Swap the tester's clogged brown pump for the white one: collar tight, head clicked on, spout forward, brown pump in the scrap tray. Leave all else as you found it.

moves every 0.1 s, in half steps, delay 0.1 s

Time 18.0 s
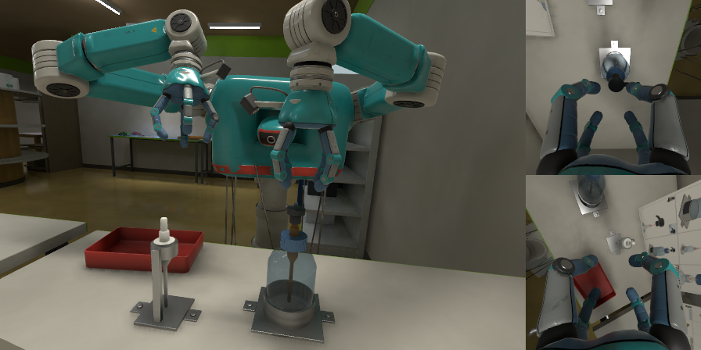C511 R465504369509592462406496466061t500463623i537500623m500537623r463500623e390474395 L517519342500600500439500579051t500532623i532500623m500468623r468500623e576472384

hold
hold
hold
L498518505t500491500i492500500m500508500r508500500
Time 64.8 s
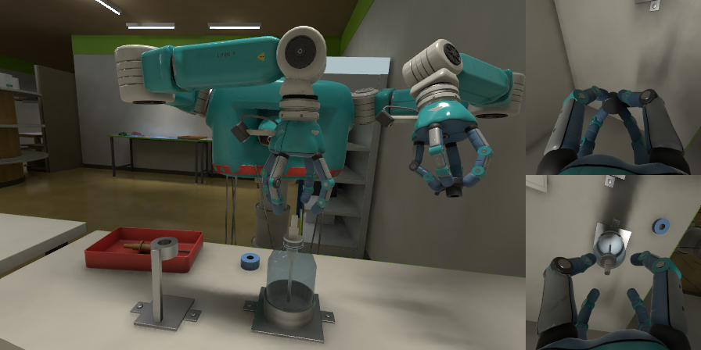C511 R513527349500600500559500581066t500460623i539500623m500540623r460500623e444478372 L572516340495586450438537569023t500517623i518500622m500481622r481500622e636474404

R446514605501438502500 Li478495488m503525486r521495488
R451534596501436502500 Li478495488m503525486r521495488
R459560582503432501500 Li478495487m503525486r521495488
R469586559502436499500 Li478495487m503525486r521495488
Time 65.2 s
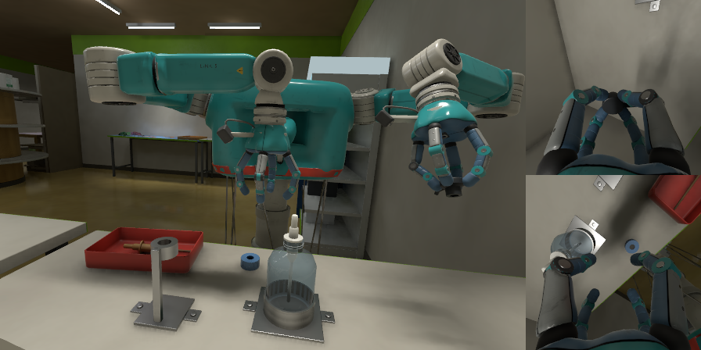C511 R503531369500600499518501598066t500460623i539500623m500540623r460500623e430481374 L572516340495586449438537569023t500517623i518500622m500481622r481500622e636474404

R481602535502444499500 Li478495487m503525486r521495488
R489606521500450500500 Li478495488m503525486r521495488
R493604516500454500500 Li478495488m503525486r521495488
R496586512500464500500 Li478495487m503525486r521495488
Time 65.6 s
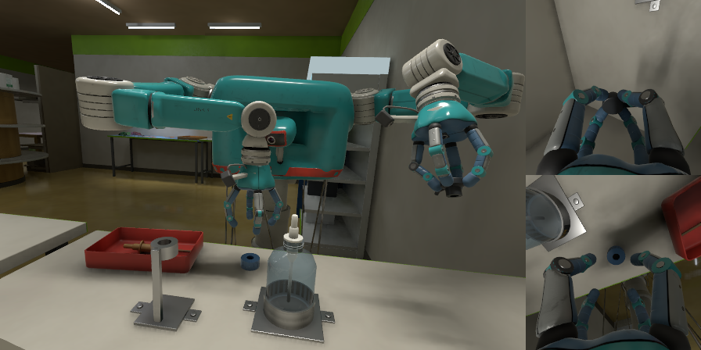C511 R498552378500600500475500597066t500460623i539500623m500540623r460500623e425493376 L572516340495586450438537569023t500517623i518500622m500481622r481500622e636474404

R497562510500474500500 Li478495487m503525486r521495488
R498534505500484500500 Li478495488m503525486r521495488
Li478495488m503525486r521495488
R499500503 Li478495488m503525486r521495488
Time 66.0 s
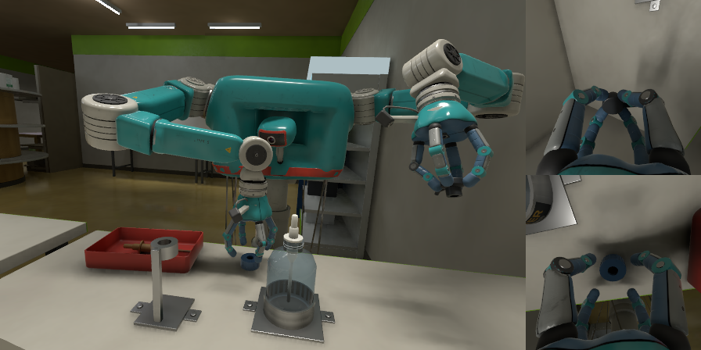C511 R497566380500600500455500589066t500460623i539500623m500540623r460500623e426500378 L572516340495586450438537569023t500517623i518500622m500481622r481500622e636474404

Li478495487m503525486r521495488
Rt500501500i499500500m500499500r501500500 Li478495487m503525486r521495488
R500504500t500503500i496500500m500496500r504500500 Li478495488m503525486r521495488
R502514499t500510498i486500498m500486497r514500498 Li478495488m503525486r521495488
